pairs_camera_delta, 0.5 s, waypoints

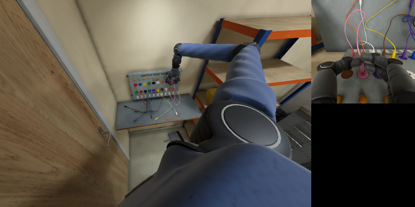R 176 -209 1101, -2 60 80, -99 9 -9, 0, tips 0 -14 159, 15 2 160, -15 13 161. Base. Head -44 46. Camera 913, 0 -69 -73

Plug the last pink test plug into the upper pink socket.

position x=-1 y=-4 z=+3 rotation rx=+0.2 ry=+0.0 rz=+0.0 thumb thumb_x=+0 thumb_y=+19 thumb_z=-12 index index_x=+0 index_y=-14 index_z=-9 middle middle_x=+0 middle_y=-19 middle_z=-10 | base forward=+0 left=+0 turn_left=+0.0
